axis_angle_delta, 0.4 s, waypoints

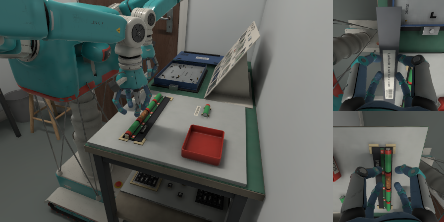R 402 -218 83, 1 -1 -100, -73 69 -2, 42, tips 0 -27 123, 27 0 123, 0 27 123, -27 0 123. L 313 47 80, 0 0 -100, 69 73 0, 47, tips 0 32 123, 29 0 123, 0 -28 123, -33 0 123. Base. Camera 659 -661 385, -28 81 -52, 94 34 3

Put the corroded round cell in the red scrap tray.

right position: 0.0 3.1 -0.8; rotation: 0.73 0.10 0.68 0.7; gripper: 4.2; thumb: 0.0 0.0 0.0; index: 0.0 0.0 0.0; middle: 0.0 0.1 0.0; ring: 0.0 0.0 0.0
left position: 0.0 0.0 0.0; gripper: 3.2; thumb: 0.0 -3.3 -1.7; index: -4.0 0.4 -2.7; middle: -0.4 3.9 -2.7; ring: 4.4 0.4 -2.8
base: 0.0 0.0 0.0
